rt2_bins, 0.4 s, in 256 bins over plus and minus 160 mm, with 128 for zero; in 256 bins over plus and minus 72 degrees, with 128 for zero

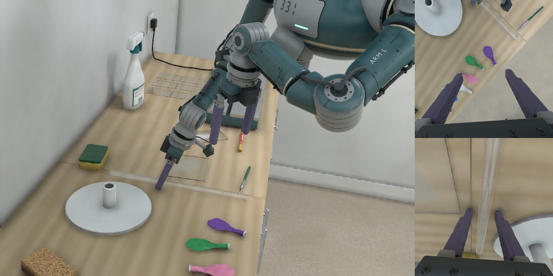R 249 -285 15, 22 -22 -95, 71 71 0, 41. L 241 -29 294, -3 -13 -99, -100 -3 3, 80. Camera 869 696 801, -54 -69 -48, -82 57 10

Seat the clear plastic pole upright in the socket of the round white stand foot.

0 128 128 128 128 128 128 251 128 128 128 128 128 128 0
